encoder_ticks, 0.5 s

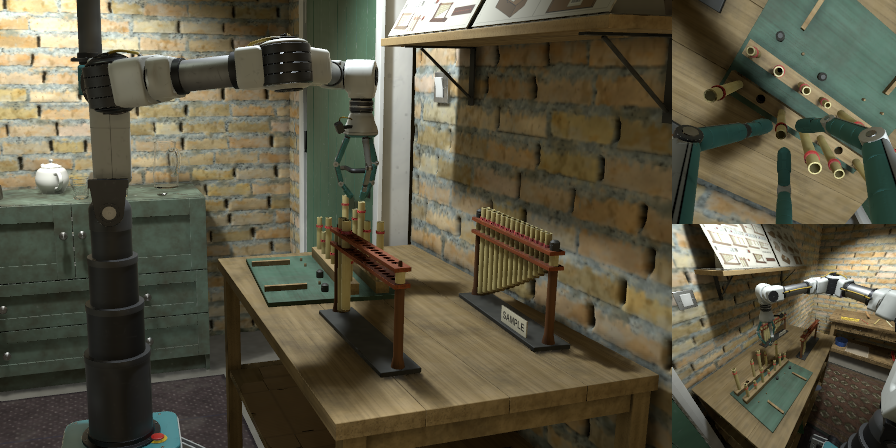R joints 99 33 -98 98 97 -86 -29, 606 -112 1035, -1 0 -100, -5 100 0, 29, tips 0 -21 200, 18 10 200, -18 11 199. Torso joints 411. Base. Camera 66 -1854 1333, 26 94 -20, 96 -26 1
3174,2424,936,3161,3148,1069,1718,29,0,-21,200,18,10,200,-18,11,199,411,0,0,2048

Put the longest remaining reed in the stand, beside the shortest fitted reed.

3147,2305,943,3051,3134,1079,1727,29,0,-21,199,18,11,200,-18,11,199,413,0,0,2048
